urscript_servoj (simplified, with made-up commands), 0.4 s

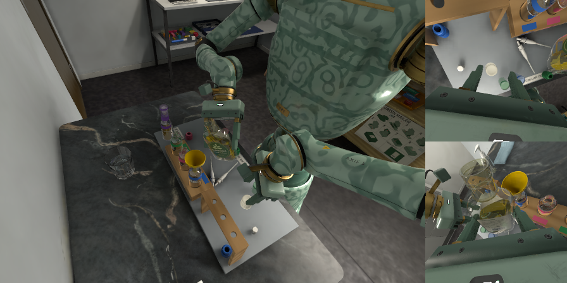R joints 48 27 -67 122 51 -70 67, 422 49 171, 40 66 -63, 64 -70 -32, 72. L joints 94 51 -120 125 73 -60 76, 390 173 91, 18 -22 -96, -46 -88 12, 56. Torso joints 322. Base. Camera 645 370 607, -35 -57 -74, -88 47 6
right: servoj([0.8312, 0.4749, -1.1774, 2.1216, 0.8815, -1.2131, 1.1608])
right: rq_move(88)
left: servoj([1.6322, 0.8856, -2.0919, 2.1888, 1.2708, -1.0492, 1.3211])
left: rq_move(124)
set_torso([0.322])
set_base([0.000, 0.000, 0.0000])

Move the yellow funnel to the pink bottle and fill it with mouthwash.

right: servoj([0.8702, 0.3834, -1.1456, 2.0524, 1.0566, -1.3280, 1.4092])
right: rq_move(106)
left: servoj([1.5558, 1.0687, -2.0407, 2.2925, 0.9514, -0.8317, 1.1582])
set_base([0.000, 0.000, 0.0002])
